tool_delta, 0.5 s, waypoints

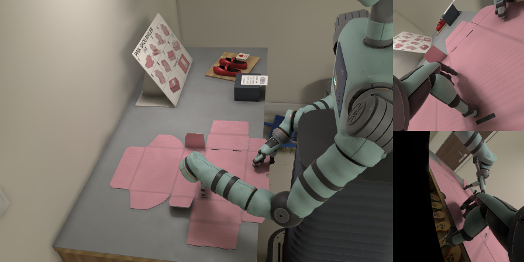R 156 944 894, -29 94 -17, -81 -34 -48, 30, tips 13 10 91, 13 69 91, 5 37 62. L -54 926 826, -1 100 1, -3 1 -100, 61, tips 13 11 102, 13 -87 104, 5 -37 63. Base. Camera 937, -5 64 76, 100 8 0

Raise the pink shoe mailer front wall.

R479540455501502499501t499500499i500500500m500500500 L502501508499501500484t502493501i502514503m500500500 B500500500
